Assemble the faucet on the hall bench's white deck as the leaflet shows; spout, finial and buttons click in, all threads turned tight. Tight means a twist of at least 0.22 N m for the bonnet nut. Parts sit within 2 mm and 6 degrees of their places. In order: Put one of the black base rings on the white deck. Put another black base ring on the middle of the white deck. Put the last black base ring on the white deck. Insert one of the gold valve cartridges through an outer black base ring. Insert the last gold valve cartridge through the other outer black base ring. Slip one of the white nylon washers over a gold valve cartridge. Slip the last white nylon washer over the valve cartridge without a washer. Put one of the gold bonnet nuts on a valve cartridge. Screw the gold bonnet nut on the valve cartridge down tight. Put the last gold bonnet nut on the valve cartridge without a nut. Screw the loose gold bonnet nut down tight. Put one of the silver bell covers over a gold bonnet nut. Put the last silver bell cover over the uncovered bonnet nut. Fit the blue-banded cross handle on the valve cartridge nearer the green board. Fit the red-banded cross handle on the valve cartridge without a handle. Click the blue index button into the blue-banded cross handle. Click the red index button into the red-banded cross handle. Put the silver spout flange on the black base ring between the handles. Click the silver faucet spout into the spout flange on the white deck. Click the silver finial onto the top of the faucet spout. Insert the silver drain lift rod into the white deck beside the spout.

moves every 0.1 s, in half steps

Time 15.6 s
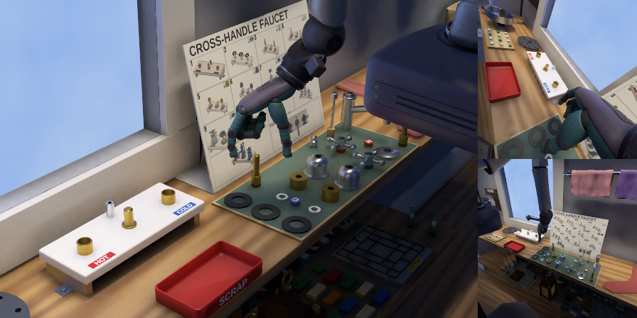C528 R511650540501598483400500496054t515498625i515589623m506544574r490540566l479539560e543513546

R485554520t500509496i500494493
R482568524t500511490i500496493
R478578527t500505493
R477580529t500502494
R480574527t500502498i500499499
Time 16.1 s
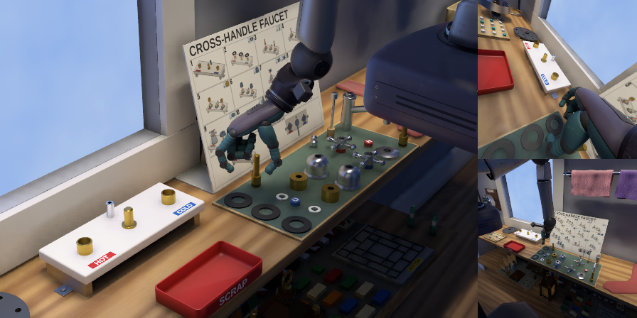C528 R507663545501598482400500496038t515509617i515581613m506544574r490540566l479539560e539528550

R482566524t500507499i501494499m500500498r500500498l500501498
R485554520t500502499i500499500m500499500r500500499l500500499
R487544516t500505499i500496499m500500499r500500499l500500499
R490532511t499498496i499504500m500500501r500500501l501500501
R495524507t500498497
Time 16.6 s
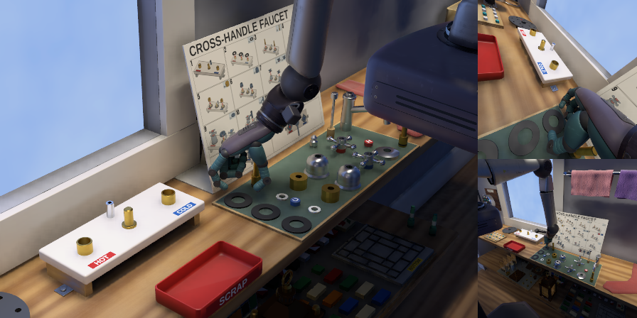C528 R503677550501598482400500496031t515515614i515578612m506544573r490540565l479539559e537540551

R497516506t500497498
R500510502
hold
R500502500
hold
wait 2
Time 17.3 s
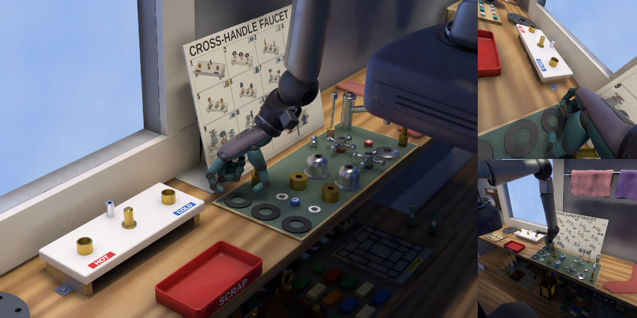C528 R502679551501598483400500496036t515512612i515582612m506544574r490540566l479539560e537542551

R502502498500502502500
R500506498
R500510498
R500512500
R500514500
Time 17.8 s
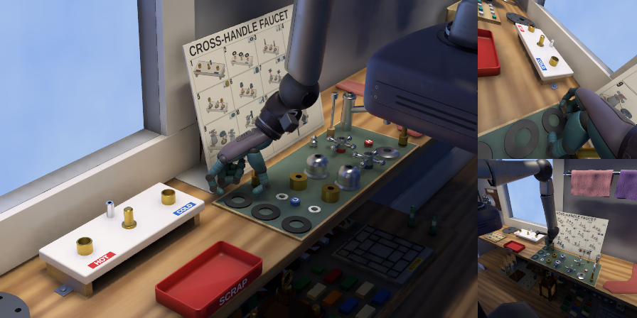C528 R502680551500598482400500497036t515512612i515582612m506544574r490540566l479539560e537544551

R502514500
R500512500
hold
R502506498
R502506498
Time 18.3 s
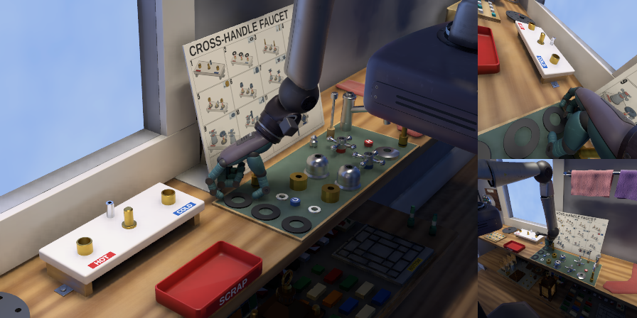C528 R502682551500598482400500497036t515512612i515582612m506544574r490540566l479539560e537546551

R502508498
R500508500
R500508498
R502500498
R502500498
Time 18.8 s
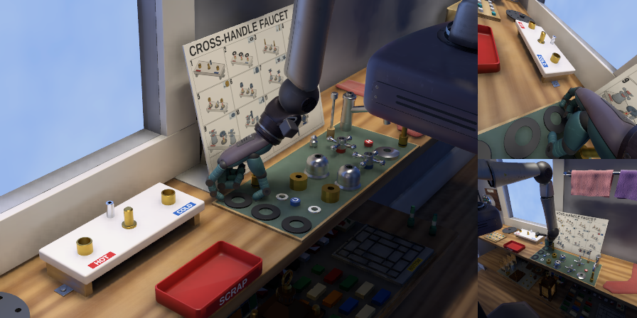C528 R502683551500598483400500497036t515512611i515582612m506544574r490540566l479539560e537547551

hold
hold
hold
hold
hold
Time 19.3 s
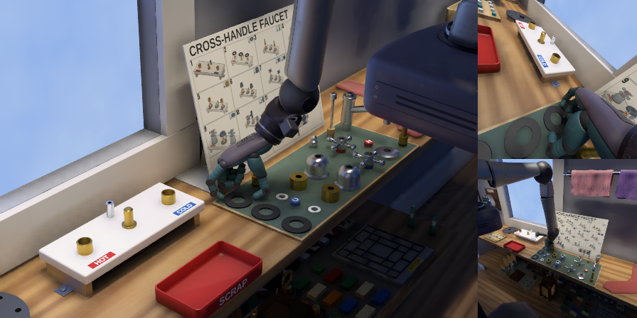C528 R502682551500598482400500497036t515512611i515582612m506544574r490540566l479539560e537546551

hold
hold
Rt499500501
R500504500
R500508500
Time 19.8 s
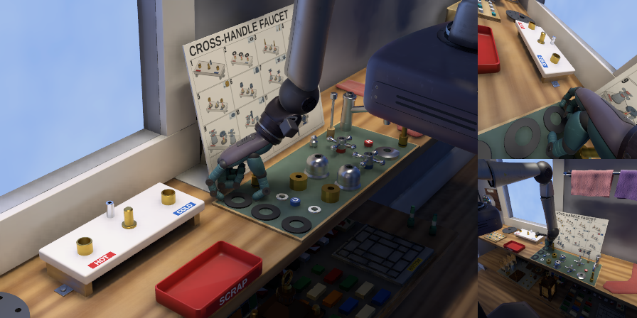C528 R502682551500598482400500497036t515512612i515582612m506544574r490540566l479539560e537546551

R502510500
R502510500
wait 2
Rt500505495i501495495
hold
Rt500505496i501496496
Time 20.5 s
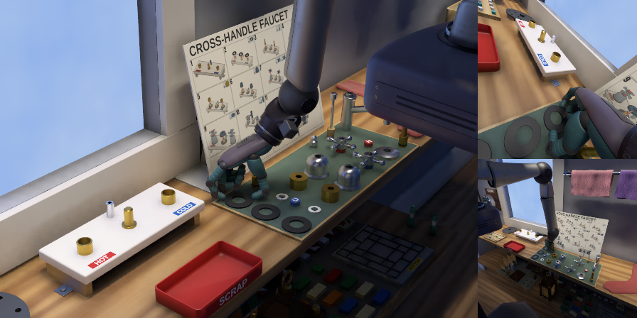C528 R502683551501598482400500497031t516515608i516578609m506544574r490540566l479539560e537547551

Rt500501500i500500501
Rt499502501i500497501m500500499r500500499l500500499
Rt500503500i501496500m500500497r500500497l500500497
hold
Rm500500497r500500497
